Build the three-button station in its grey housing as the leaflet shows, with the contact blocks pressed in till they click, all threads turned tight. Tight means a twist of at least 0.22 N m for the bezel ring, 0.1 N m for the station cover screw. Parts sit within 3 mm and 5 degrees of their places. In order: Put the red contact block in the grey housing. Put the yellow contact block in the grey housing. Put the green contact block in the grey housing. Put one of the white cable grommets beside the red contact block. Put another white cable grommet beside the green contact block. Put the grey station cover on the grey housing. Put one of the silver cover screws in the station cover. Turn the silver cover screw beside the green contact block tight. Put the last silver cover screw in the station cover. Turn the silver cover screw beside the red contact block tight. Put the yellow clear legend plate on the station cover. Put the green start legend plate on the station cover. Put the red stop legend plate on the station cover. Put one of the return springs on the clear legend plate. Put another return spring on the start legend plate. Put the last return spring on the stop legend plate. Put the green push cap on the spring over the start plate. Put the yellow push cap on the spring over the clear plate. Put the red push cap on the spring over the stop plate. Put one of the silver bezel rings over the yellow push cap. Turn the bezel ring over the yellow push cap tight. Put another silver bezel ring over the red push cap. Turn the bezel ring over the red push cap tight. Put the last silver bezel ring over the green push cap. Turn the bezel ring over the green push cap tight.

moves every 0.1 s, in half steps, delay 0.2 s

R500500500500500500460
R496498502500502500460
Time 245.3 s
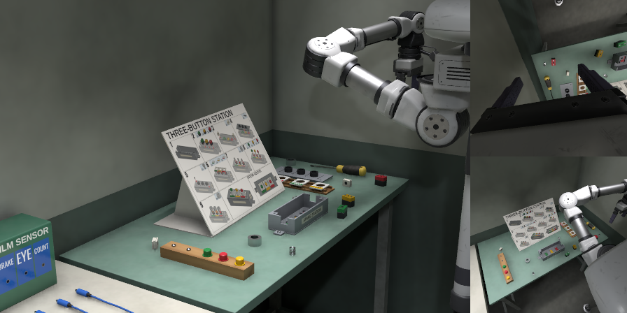C516 R634599739500600501444501417110e561558688

R489496507500504500460
R470508517500510500500
R447528529500516500460
R438556534500520500460
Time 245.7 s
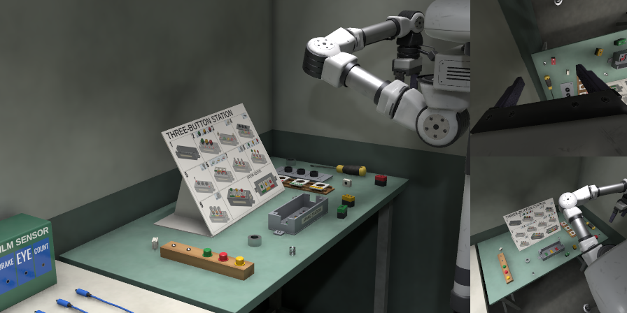C516 R631599741500600501441501419089e561559687

R440582533499520502464
R458598522499514502500
R478602510500508500500
R493600502
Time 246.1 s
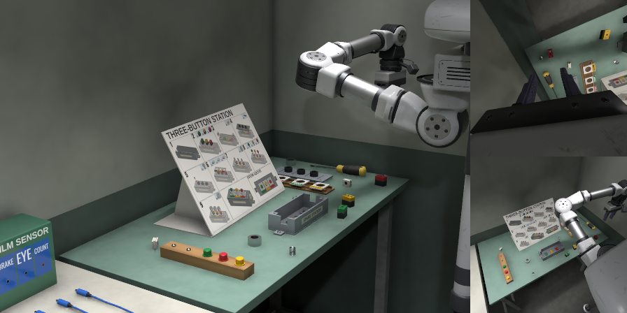C516 R620614747500600500431500427038e555570685

R499600502
R500602500
R501602498
R501598498
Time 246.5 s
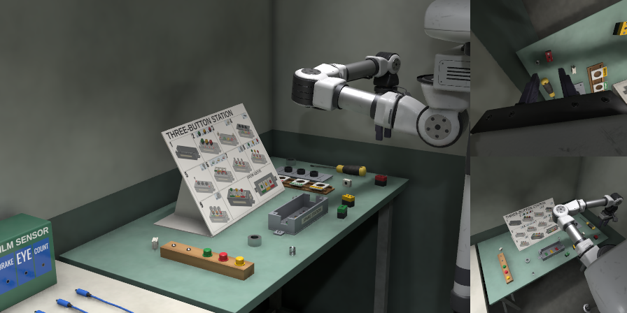C516 R619635747500600500430500428038e553580685

R501592498
R500572500
R500546500
R500520500
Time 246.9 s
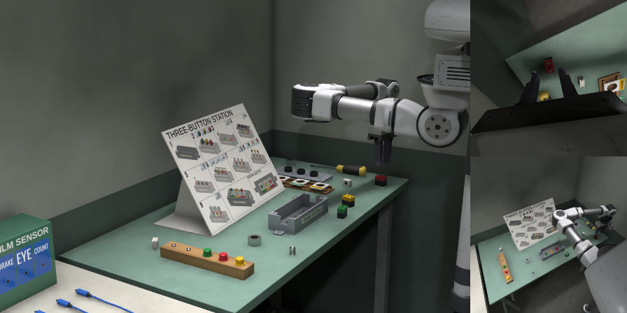C516 R619654747500600500431500428038e553589686

R500506500
hold
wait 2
R497512500
R496526502
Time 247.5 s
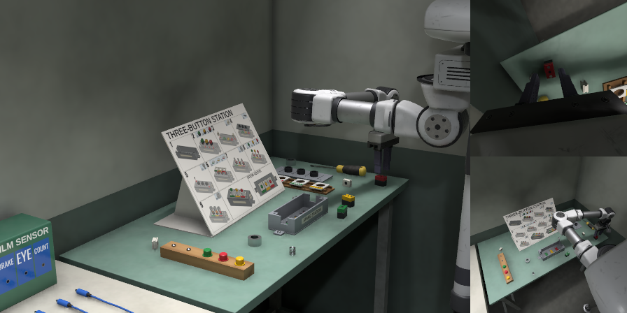C516 R619656747500600500431500428038e553590686

R497534500
R498532499
R500524500
R500514500
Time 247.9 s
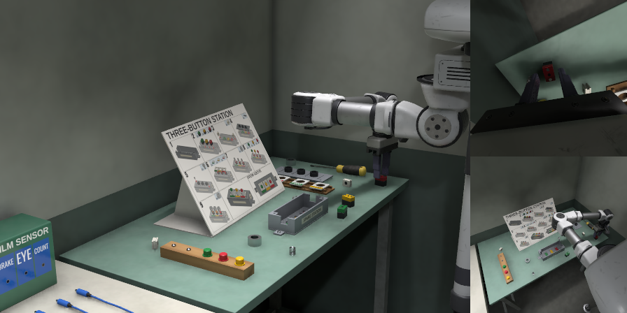C516 R618662747500600500431500428038e553593686

R500508500
hold
R500500500
R500498500500500500462
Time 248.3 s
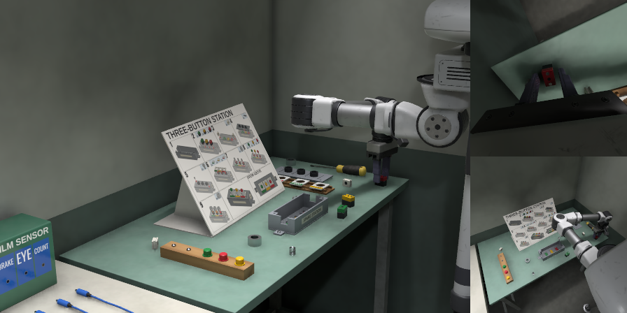C516 R618664747500600500431500428038e553594686

hold
R500500500
hold
hold
hold
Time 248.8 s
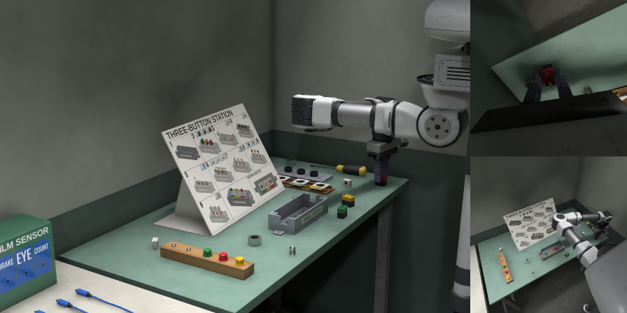C516 R618664747500600500431500428019e553594686

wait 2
R500488500
R497470497
R486440488e487476484
R474422475500498500500
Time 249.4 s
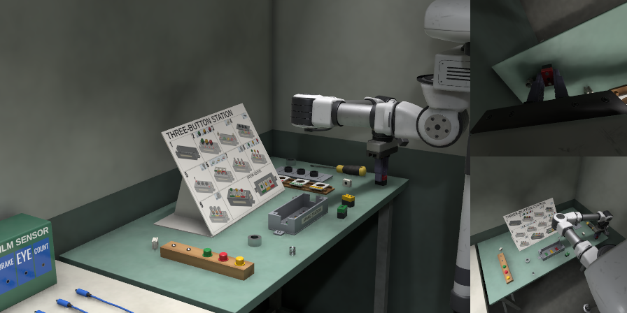C516 R618661747500600500431500428019e553592686

R449434452500496500500
R427462428497494500500
R410486414498494499500
R406496410498494499500
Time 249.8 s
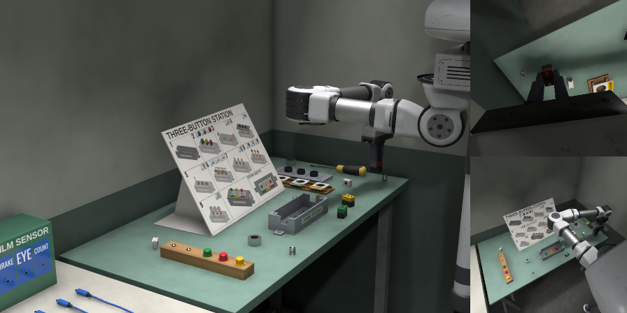C516 R609649738500600500432500426019e546586673

R404500406500492500500
R404500406499492502500e474504357
R403500407499492502500
R403500407497492500500
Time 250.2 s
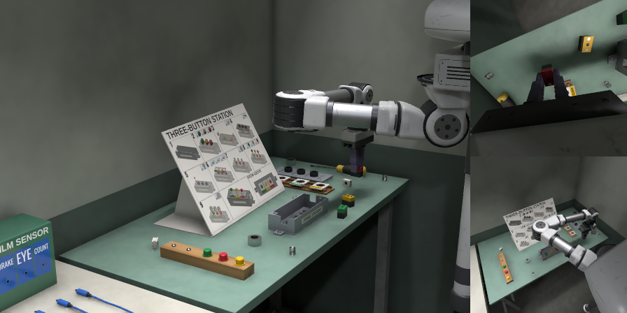C516 R587648717500600500437500423019e538586645

R401500406500492500500
R404500406500494500500
R407500408500494500500
R412502415497494500500
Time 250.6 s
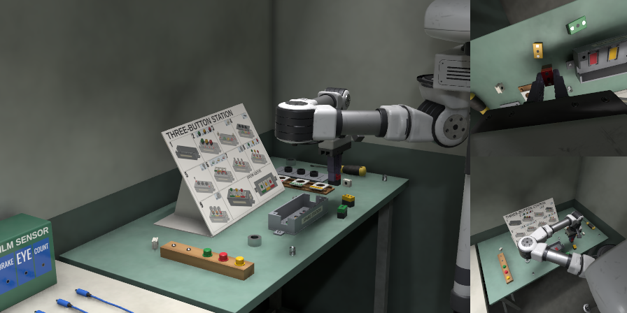C516 R569648700500600501440501420019e539586614

R429510432499494502500
R451522453499496502500e523516441
R474544475
R489558491
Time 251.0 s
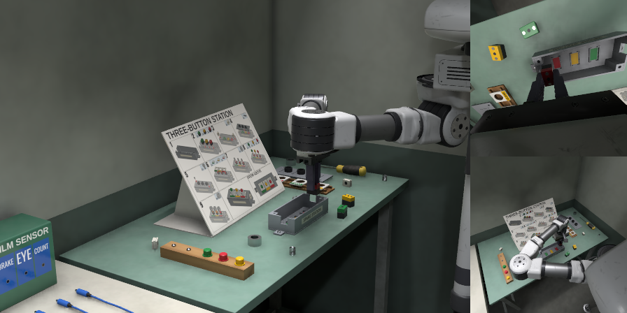C516 R555650685500600500443500418019e546587596

R498552499
R500534500
R500516500
hold
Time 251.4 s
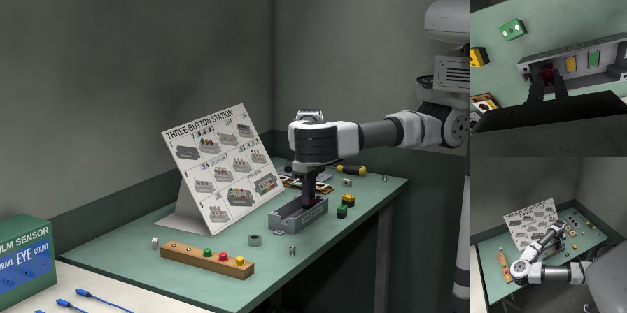C516 R553660684500600499443499418019e546592595

hold
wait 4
R497500500501498498500
R493502499
hold
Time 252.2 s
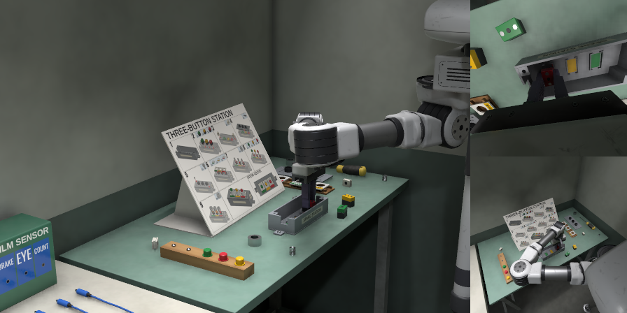C516 R553661684500600500444500417019e546593595

R498504499
R500504500
R500504500
R500504500
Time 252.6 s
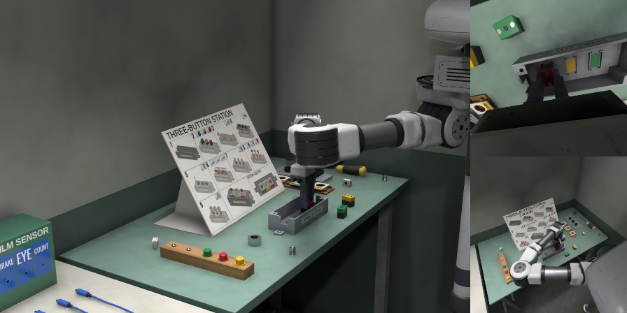C516 R552661684500600500444500417019e547593594

hold
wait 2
R500502500
R500506500
R500510500
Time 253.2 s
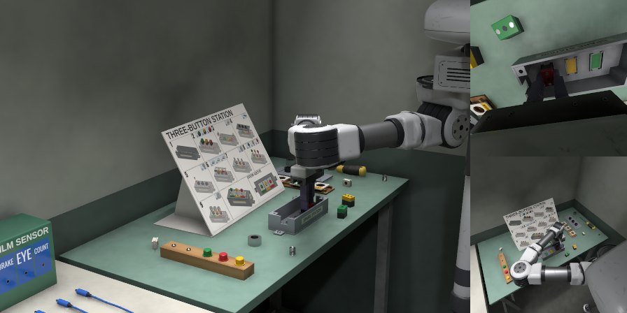C516 R552662684500600500444500417019e547593594

R500512500
R500516500
R500522500500500500500
R500528500
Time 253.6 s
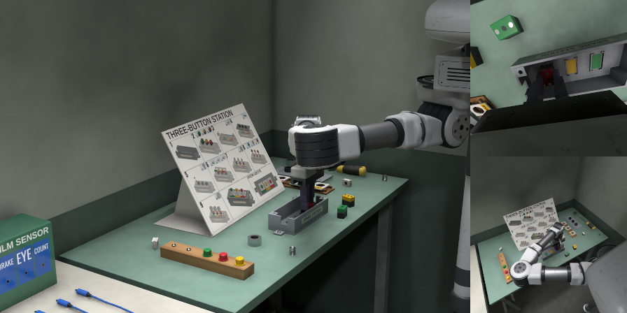C516 R552663684500600500444500417019e547594594

R500530500
hold
hold
R500518500
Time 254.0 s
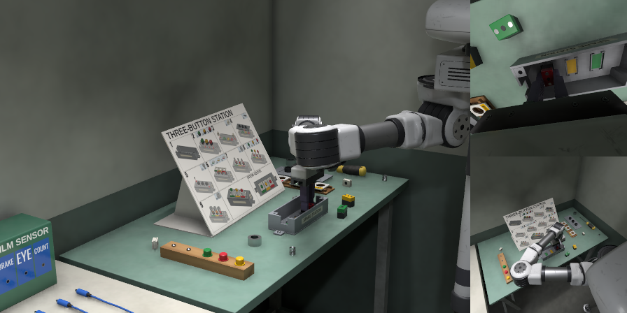C516 R552663684499600500444500417019e547594594

R500506500
R500500500
R500498500
R500496500
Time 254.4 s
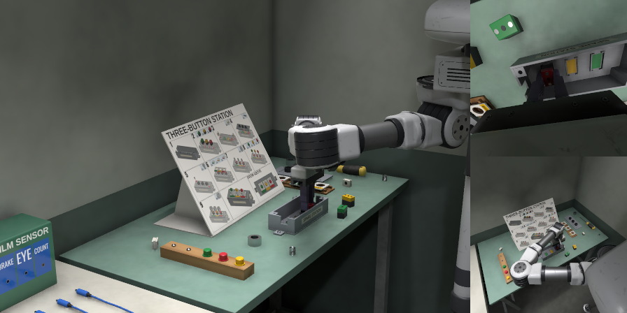C516 R552663684500600500444500417019e547593594

hold
hold
R500496500500500500510
hold
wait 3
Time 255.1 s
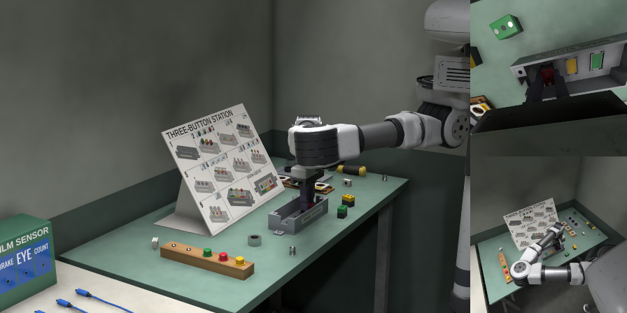C516 R552662684500600500444500417029e547593594

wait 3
R500484500
R502466501500502500509
R512442508500504500500
R531432516500508500500e492472522
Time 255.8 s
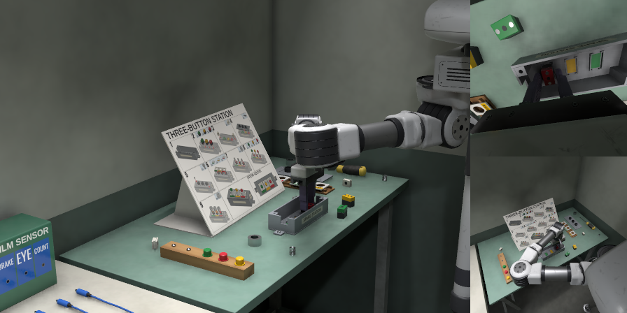C516 R552660684500600500444500417029e547591594

R564448536500516500500
R594476553500524500500
R613498562498530499500
R613502562498530499500
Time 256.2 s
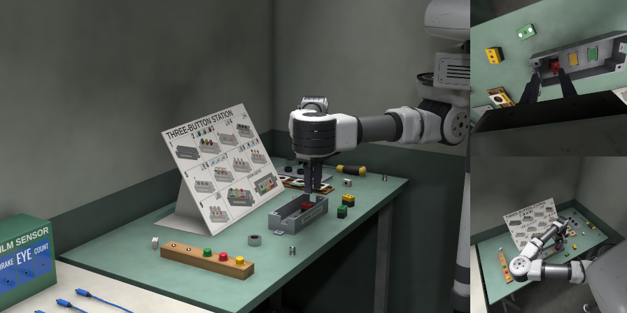C516 R561649689500600501437500422038e543587603

R592514549500524500500
R562528535501516498500
R533532517501508498500
R512528508
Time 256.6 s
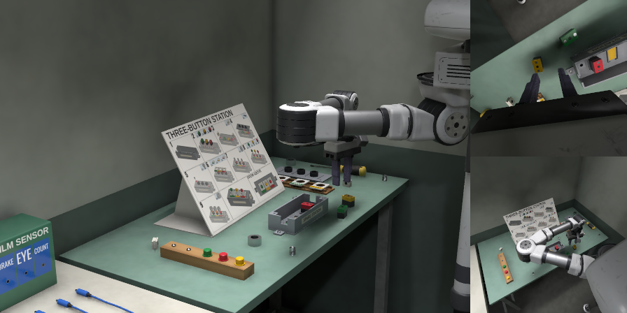C516 R582651700499600500424499435038e538588623

R502516501
hold
hold
hold
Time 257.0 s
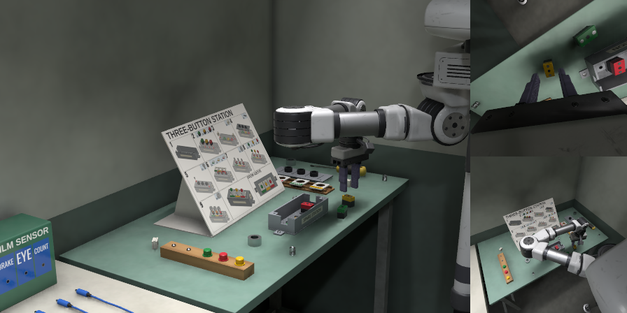C516 R584655702500600500423500437038e537590625

hold
R498514499
R497528500
R499536502
R500534500
R500524500
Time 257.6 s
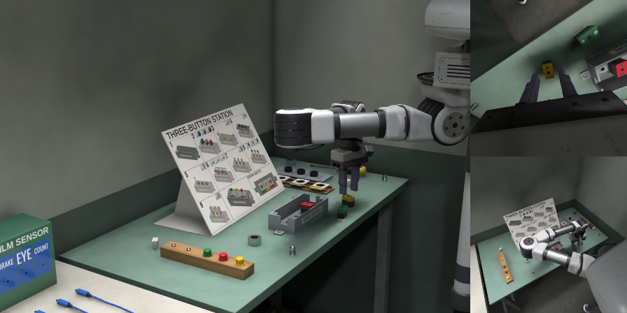C516 R584659702500600500423500437038e538592625

R500516500
hold
hold
hold
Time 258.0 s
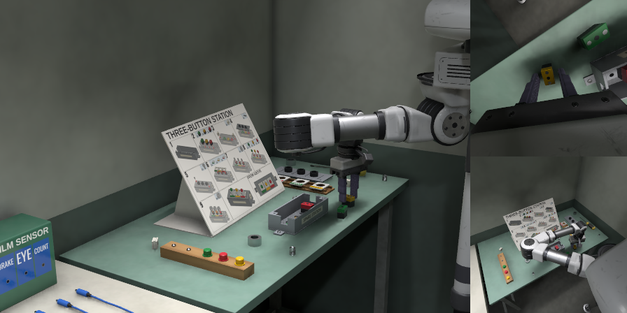C516 R584664702500600500423500437038e538594626

R500500500500498500462
hold
hold
hold
hold
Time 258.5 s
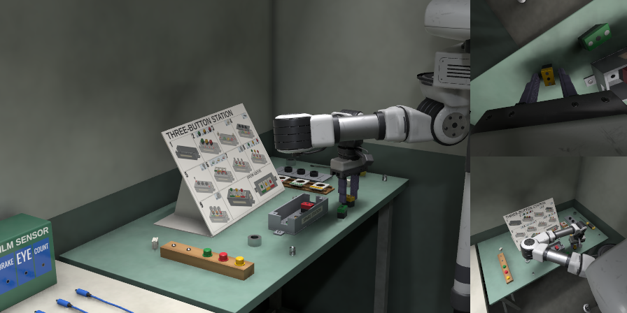C516 R584664702500600500423500436035e538594626

hold
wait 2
R500488500
R497470497
R485442490500498500500
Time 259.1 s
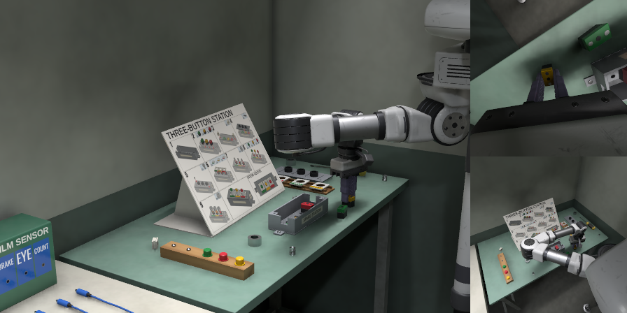C516 R584664702500600500423500436019e538593625

R470422480500494500500
R444432461500488500500e515466421
R423456443500484500500e525484393
R403482429498480499500
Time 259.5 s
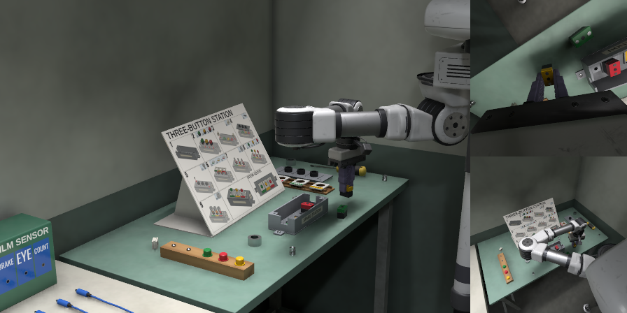C516 R580651699500600501425500434019e539586616

R396494425500478500500
R396500425500478500500
R402502430499478502500
R422512444499482502500
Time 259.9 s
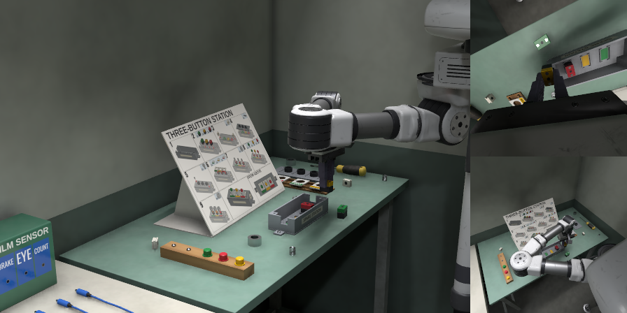C516 R561647685500600501435501424019e548585593

R446524462499488502500
R473544480
R491558492
R498552499
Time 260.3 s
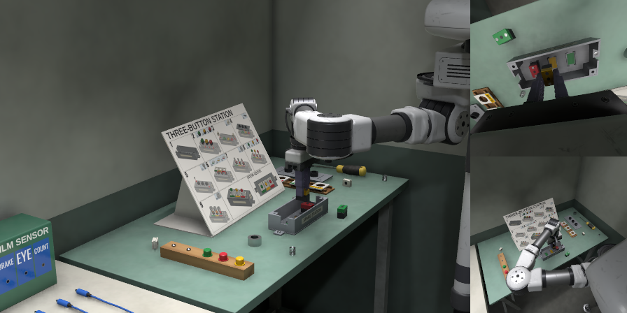C516 R546651674500600500444500417019e553587584

R502534501
R500514500e500514500
hold
hold
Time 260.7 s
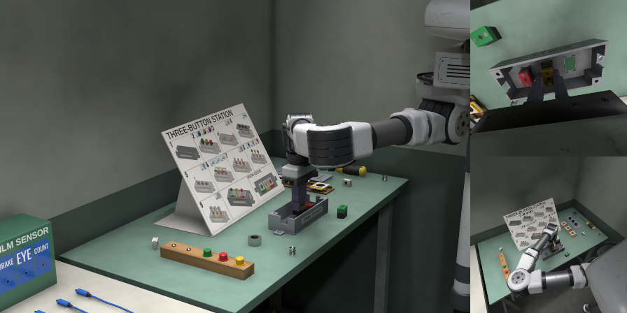C516 R546660674500600500444500417019e552591584

hold
hold
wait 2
R500504500
R499508502
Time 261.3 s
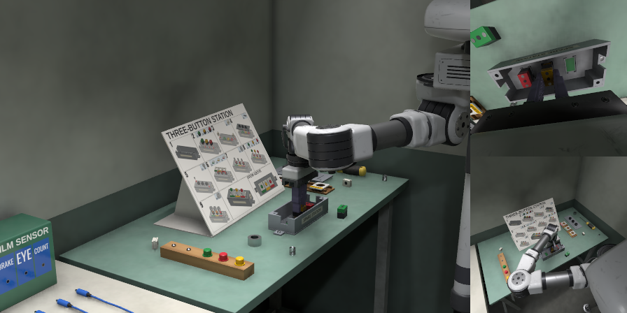C516 R546660674500600500444500417019e552591584

hold
R499504502
R500504500
R500504500
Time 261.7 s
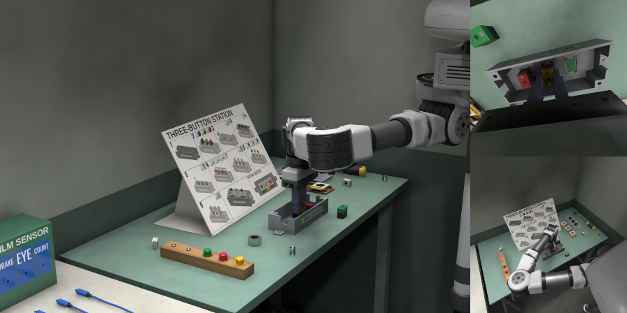C516 R545661674500600500444500417019e552592585

R500504500
hold
R500502500
hold
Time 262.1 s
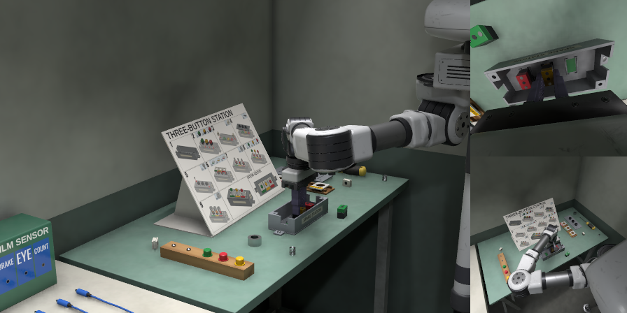C516 R545662674500600500444500417019e552592585

hold
R500502500
R500506500
R500510500
R500512500
R500518500
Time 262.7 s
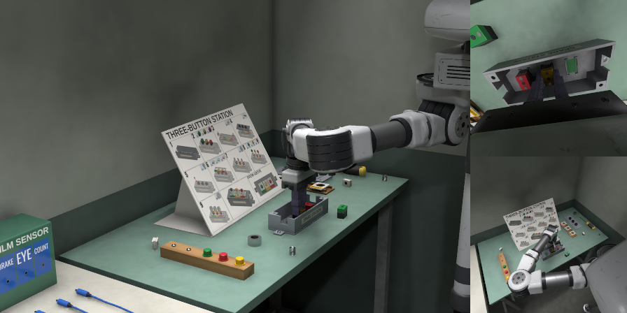C516 R545662674500600500444500417019e552593585

R500524500
R500528500
R500532500
R500532500
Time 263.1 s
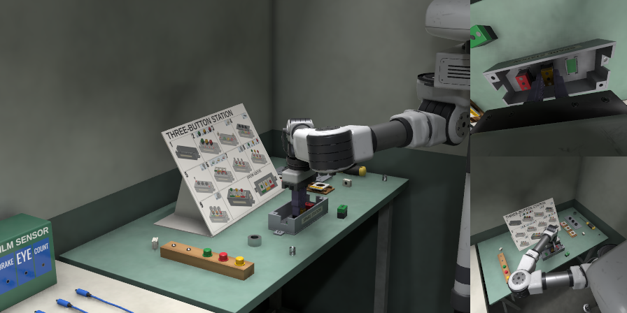C516 R545662674499600500444500417019e552593585

R500530500
R500518500
R500508500
R500502500
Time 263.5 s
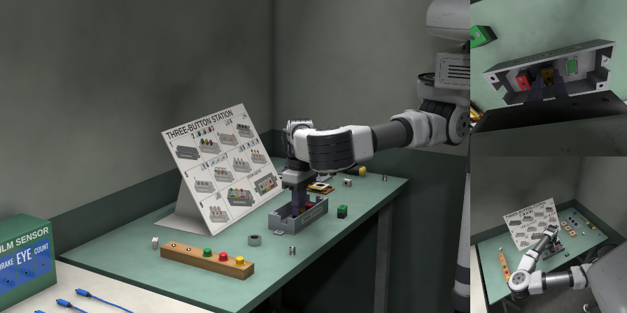C516 R545663674500600500444500417019e552593585

R500498500
hold
hold
hold
R500498500500500500510
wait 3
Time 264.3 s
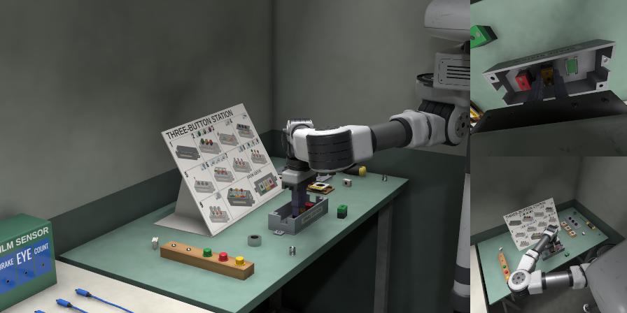C516 R545663674500600500444500417019e552592584

hold
hold
R500500500
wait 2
R500486500
R502470501500498500521
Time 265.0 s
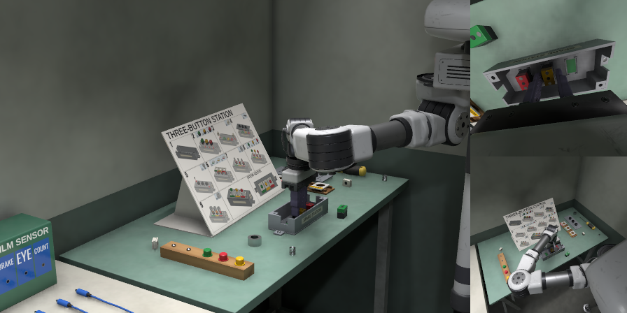C516 R545662674500600500444500417029e552592585

R512444502e498480499
R527430505498496496500
R559444511495494490500
R591472517490488487500
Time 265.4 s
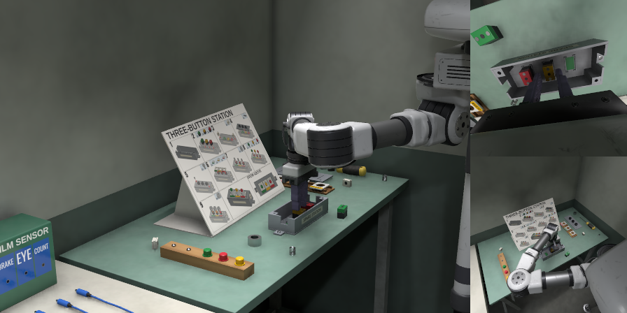C516 R547654674500600500445500417029e552588584

R614492520490486484500
R614502520490486484500
R591516517493490486500
R561530512495492490500
